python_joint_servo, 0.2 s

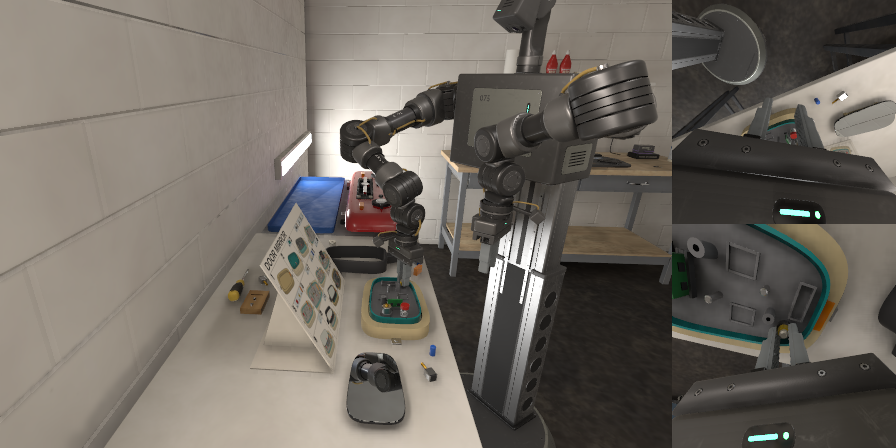R joints 76 5 -115 99 -66 -18 7, 398 -55 59, 0 0 -100, -7 -100 0, 14. L joints 99 27 -117 135 -69 -10 123, 368 200 213, 1 0 -100, 95 32 1, 32. Torso joints 940. Base. Camera 1093 736 625, -47 -81 -35, -86 51 0
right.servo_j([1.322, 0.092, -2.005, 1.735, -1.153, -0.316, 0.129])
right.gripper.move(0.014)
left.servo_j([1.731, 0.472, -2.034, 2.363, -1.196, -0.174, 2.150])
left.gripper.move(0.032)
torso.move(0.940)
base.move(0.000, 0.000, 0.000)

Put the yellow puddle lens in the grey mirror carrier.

right.servo_j([1.321, 0.091, -2.005, 1.734, -1.152, -0.317, 0.128])
right.gripper.move(0.000)
left.servo_j([1.731, 0.473, -2.034, 2.362, -1.196, -0.174, 2.149])
